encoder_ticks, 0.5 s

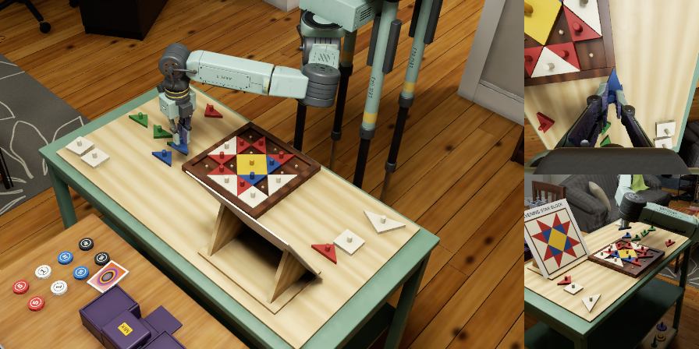R joints -42 107 83 98 73 94 40, 727 -79 939, 1 0 -100, 99 -13 1, 10. Torso joints 620. Base. Camera 1541 945 2038, -54 -48 -69, -68 73 3
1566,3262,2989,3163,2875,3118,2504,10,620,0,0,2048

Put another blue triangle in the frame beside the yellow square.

1351,3227,2930,3344,2873,3136,2679,7,620,0,0,2048
